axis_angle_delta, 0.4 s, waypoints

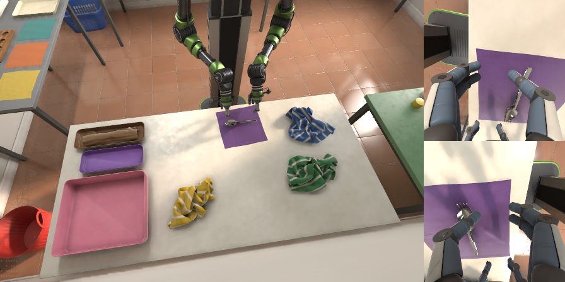R 361 -89 50, -2 0 -100, -100 -8 2, 48, tips 0 -32 145, 12 33 147, -12 33 146. L 348 88 46, -2 0 -100, 100 8 -2, 47, tips 0 33 146, 12 -31 147, -12 -31 147. Base. Camera 1041 -245 1057, -44 5 -90, 13 99 -1

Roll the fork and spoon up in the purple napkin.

right position: 0.4 -0.1 -2.6; gripper: 4.2; thumb: 0.0 0.4 0.0; index: 0.0 -0.3 0.0; middle: 0.0 -0.3 0.0
left position: -0.2 -0.1 -2.3; rotation: 0.00 0.08 1.00 0.5; gripper: 4.7; thumb: 0.0 0.0 0.0; index: 0.0 0.0 0.0; middle: 0.0 0.0 0.0
base: 0.0 0.0 0.0
